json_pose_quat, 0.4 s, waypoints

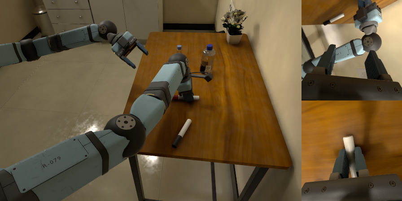R 846 -93 17, 22 -20 -96, -68 -73 0, 16. L 717 68 182, 25 -85 -45, 88 1 47, 63. Camera 346 -556 642, 40 60 -69, 80 -59 -5
{"right": {"position": [0.846, -0.093, 0.017], "rotation": [0.054, 0.920, -0.363, 0.139], "gripper": 0.016}, "left": {"position": [0.717, 0.068, 0.182], "rotation": [0.489, 0.677, 0.518, -0.186], "gripper": 0.063}}

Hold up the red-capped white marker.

{"right": {"position": [0.846, -0.093, 0.025], "rotation": [0.046, 0.921, -0.366, 0.128], "gripper": 0.000}, "left": {"position": [0.717, 0.067, 0.181], "rotation": [0.490, 0.676, 0.517, -0.186]}}
